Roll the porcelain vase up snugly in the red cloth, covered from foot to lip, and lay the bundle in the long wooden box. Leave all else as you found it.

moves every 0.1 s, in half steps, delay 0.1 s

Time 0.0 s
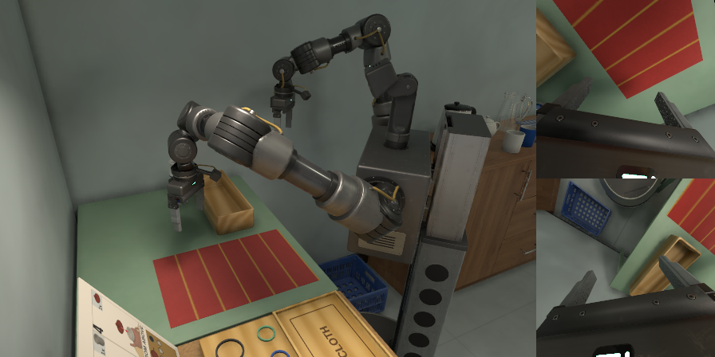C526 R518611562500600500464500407110e588529573 L449644469500600500464500407110e489565422

hold
R500496500 L500496500
R500490500e500490500 L500490500e500490500
R500478500e500478500 L500478500e500478500
R500468500e498466502 L502468500e500466498
R502458500e500458500 L502458500e500458500
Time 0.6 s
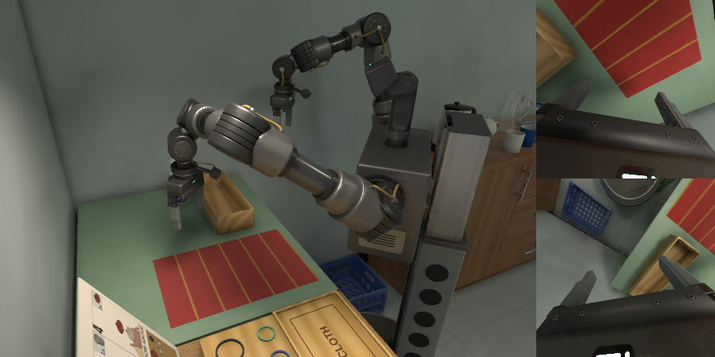C526 R518609562500600500464500407110e588527572 L449642469500600500464500407110e489563422

R502450500e502454500 L500448500e502452500
R500444500e503454497 L500444500e502450502
R500448500e502454498 L500448500e502452502
R500454500e500454500 L500454500e500456500
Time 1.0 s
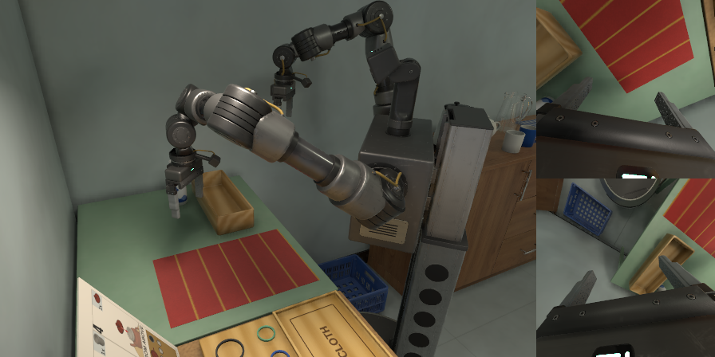C526 R518599562500600500464500407110e588518572 L449632469500600500464500407110e490554422

R500454500e500454500 L500454500e500454500
R500452500e502454500 L500452500e500452500
R500456502e500454500 L500454500e500454500
R502456502e500454500 L500456500e500456500
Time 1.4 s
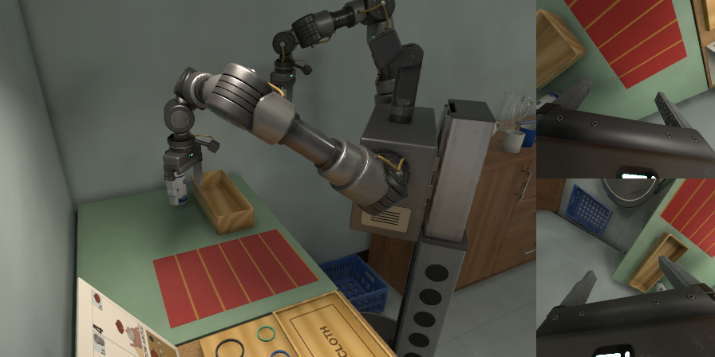C526 R517590562500600500464500407110e588509572 L449622469500600500464500407110e490544422

R500454500e500454500 L500454500e500454500
R500454500e500454500 L500456500e500454500
R500456500e500454500 L500454500e500456500
R500454500e500454500 L500454500e500456500
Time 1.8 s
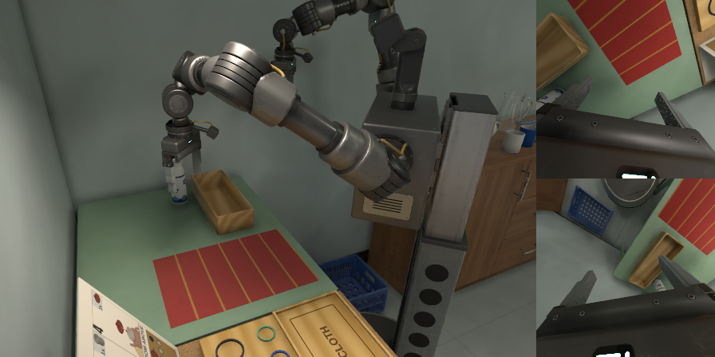C526 R518581562500600500464500407110e588500572 L449613469500600500464500407110e490535423

R500452500e500454500 L500452502e500454500
R500454500e500454500 L502454500e500454500
R502456500e500454500 L502456500e500456500
R502456500e500456500 L500456500e500456500
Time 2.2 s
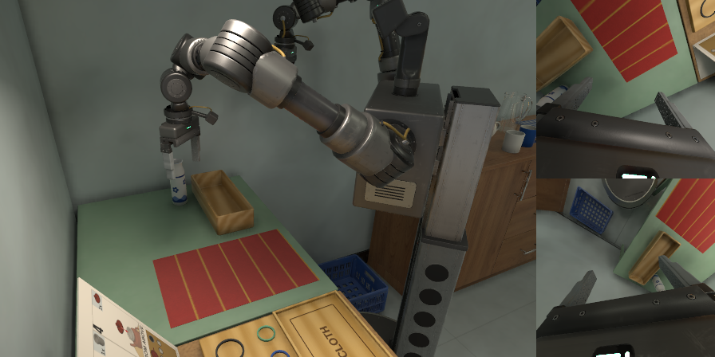C526 R518571562500600500464500407110e588490572 L449604469500600500464500407110e490526423

R500456500e500456500 L500456500e500456500
R500456500e500456500 L500456500e500456500
R500458500e500456500 L500458500e500456500
R500458500e498456502 L500458500e498458500
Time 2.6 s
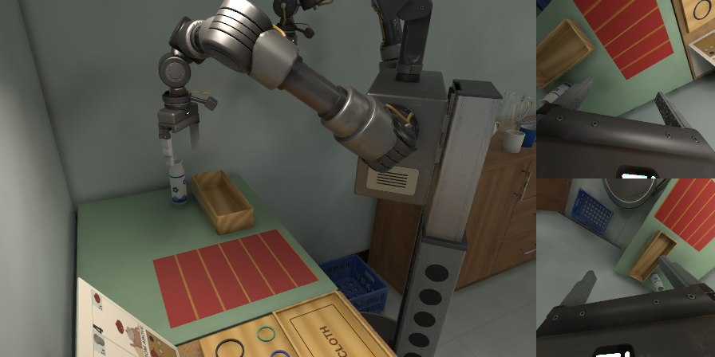C526 R518562562500600500464500407110e588479572 L449594469500600500464500407110e490515423

R500464500e497456505 L500464500e498460498
R500476500e495466505 L500476500e495470497
R500488500e498480502 L500488500e498482498
hold
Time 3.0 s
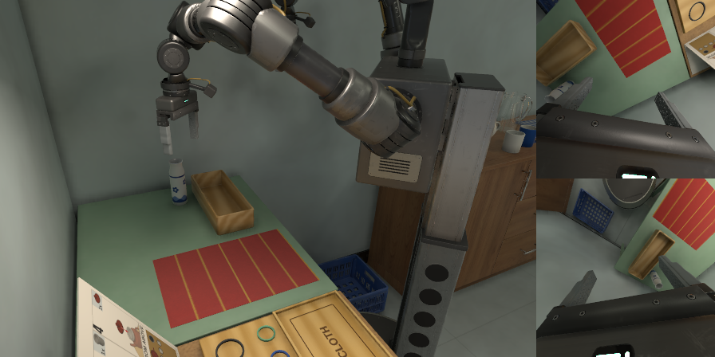C526 R518556562500600500464500407110e588473573 L449588469500600500464500407110e489510422

hold
hold
hold
B500500501
B500500510
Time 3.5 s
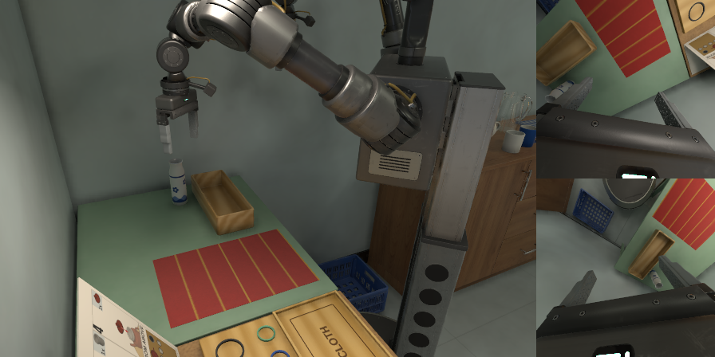C526 R518555562500600500464500407110e588473573 L449588469500600500464500407110e489509422

R500498500 B500500525
L501500496 B500500542
R499498494 L500500492 B500500555
R498498492 B500500564
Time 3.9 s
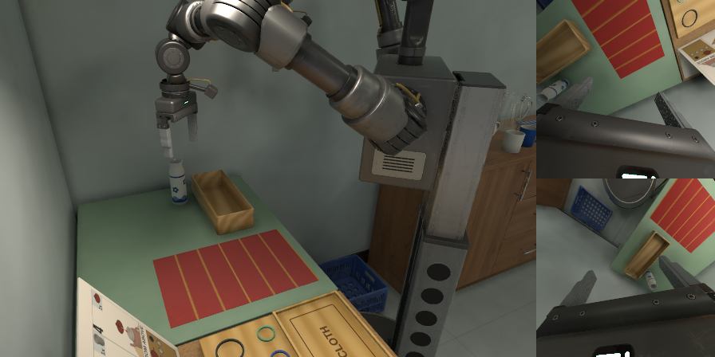C526 R513555556500600500470500405110e582473571 L451588459500600500471500404110e494509414

B500500567
L502498500 B500500567
B500500561
B500500553
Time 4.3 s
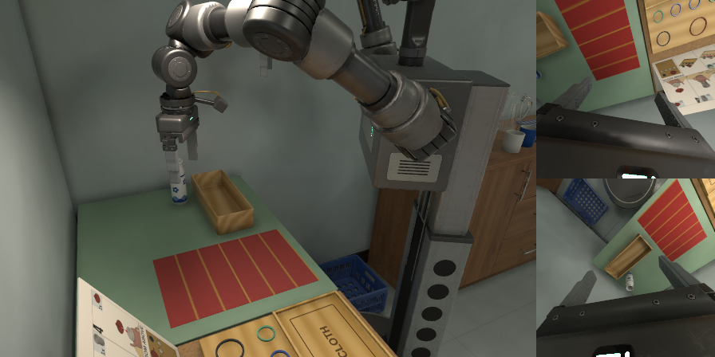C526 R501555535500600500490500401110e566473565 L460588428500600500490500400110e511509393

B500500541
R500500502 L498500502 B500500525
L499500504
R499500506 L497498507
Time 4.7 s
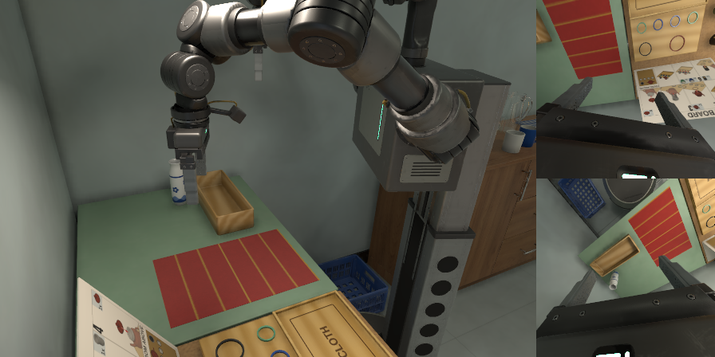C526 R497555521500600500502500400110e557473559 L469588409500600500503500400110e524509382

R500500508
hold
hold
hold
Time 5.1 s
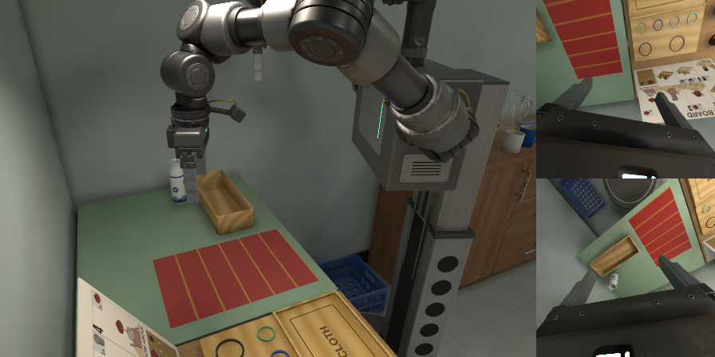C526 R496555522500600500502500400110e557473559 L469588411500600500503500400110e524509382

hold
R496502501500502500500
R488508501498508502500
R477516497497516505500
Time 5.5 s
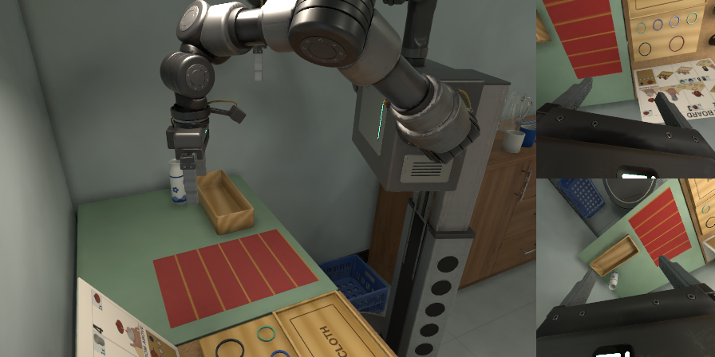C526 R496555522500600500502500400110e557473559 L469588410500600500503500400110e524509382

R465524491495524507500
R455534489494532510500
R444542488490538512500
R436548487489546515500e440528517
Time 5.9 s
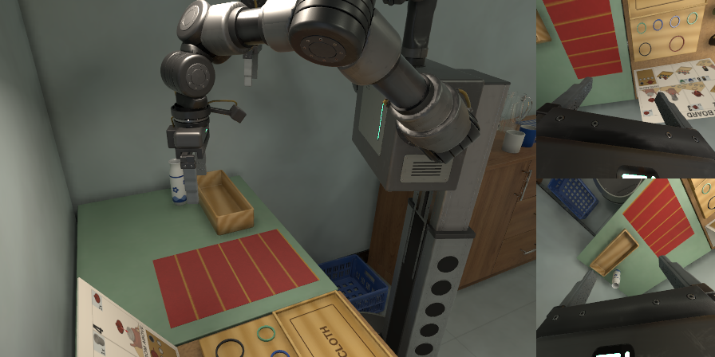C526 R490560521495600498487497401110e551475560 L469588410500600500503500400110e524509382

R428554489485554516500e432536519
R422562488483562516500e427542520
R416568490479568517500e425550521
R412574491476574520500e421558521
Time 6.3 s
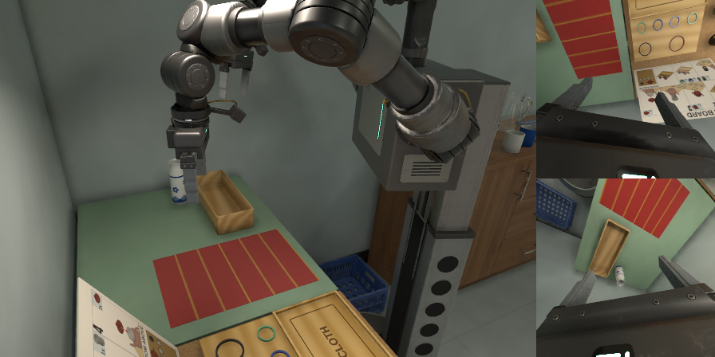C526 R476571518484598492453486413110e538481563 L469588410500600500503500400110e524509382

R411578497473578518500e421566523
R413584503469584519500e419576524
R414588509465588520500e420584526
R417590516463590520500e424592527
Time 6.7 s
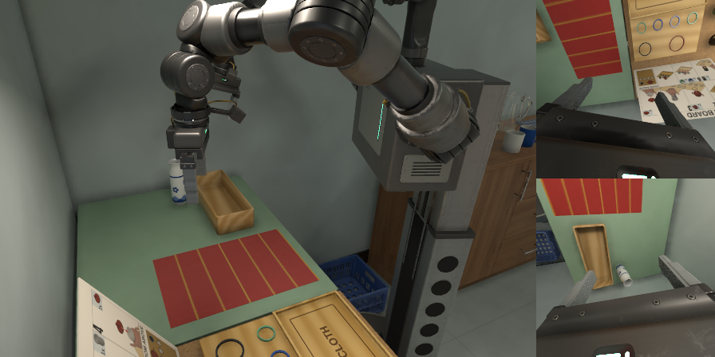C526 R459586517467594489419466452110e522494567 L469588410500600500503500400110e524509382

R423590523462590521500e430596527
R431592529460590521500e436602526
R438592536456590522500e442606527
R446592544456588524500e449612530
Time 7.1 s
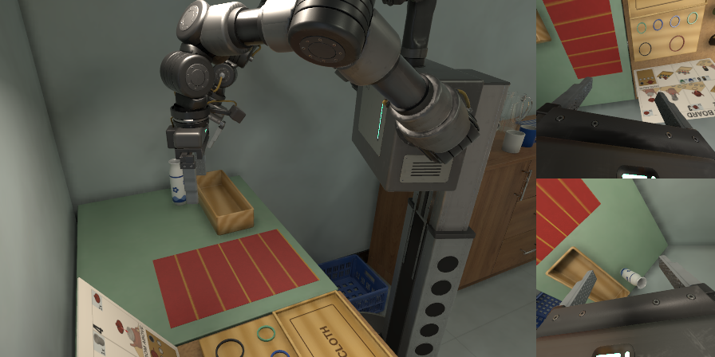C526 R443604521449585492415450517110e508513572 L469588410500600500503500400110e524509382

R456588551457582526500e459610527
R467586556457578526500e467610528
R478582558457574528500e475608526
R486576558459568529500e480606523
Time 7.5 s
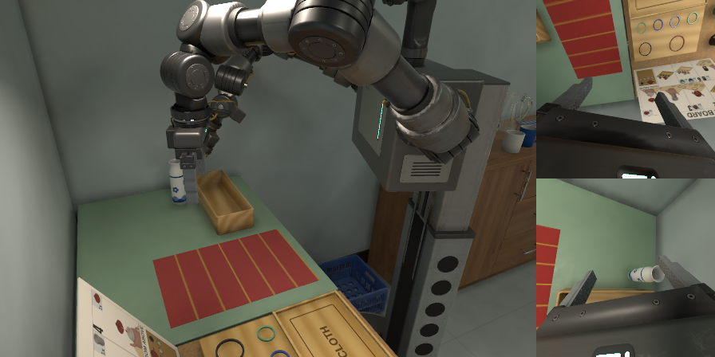C526 R434622531433575502450454573110e499535577 L469588410500600500503500400110e524509382

R494570557463562528500e491600523
R502562555465554528500e492590520
R507556552469548527500e500586518
R511548549471542527500
